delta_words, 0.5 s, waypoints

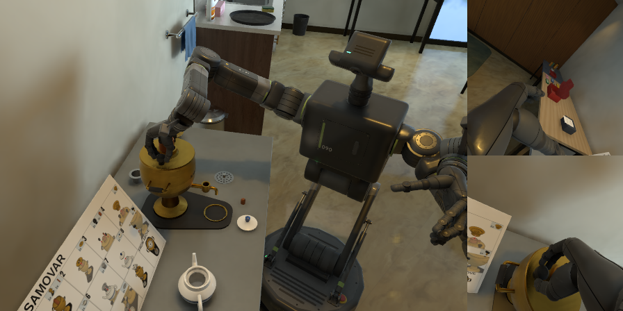R -180 635 832, 0 100 0, -89 0 46, 25, tips 17 28 124, 24 67 125, 6 68 125, -10 42 56, -22 42 51. L 378 456 471, -94 24 -26, -27 1 96, 96, tips 15 12 123, 21 -106 124, 4 -106 125, -13 -107 122, -28 -104 102. Base. Camera 921, 4 60 80, 100 -6 0

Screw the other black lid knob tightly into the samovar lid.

R down 1 away 1 ccw 67 open 8t499495500i500503500m500504500r500498503l500499501 L left 1 B500500500
